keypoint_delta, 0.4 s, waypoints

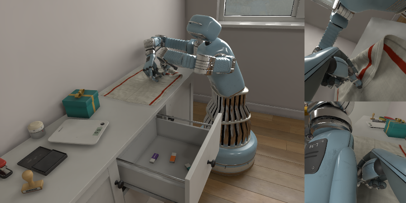R -5 563 1344, 52 85 -8, -42 18 -89, 14, tips 17 61 127, 17 114 127, 6 69 81, -9 63 71, -20 61 62. L 44 566 1440, -39 90 18, -40 1 -92, 3, tips 17 -69 126, 17 -106 127, 6 -70 78, -9 -62 63, -21 -61 55. Camera 806, -4 48 88, 100 7 0

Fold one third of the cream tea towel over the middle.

R500507499503498508500501500t499501500i498506503m500499500r500500500l500500500 L499503500504501507501500498t500493499i501508499m501501497r500499503l501500503
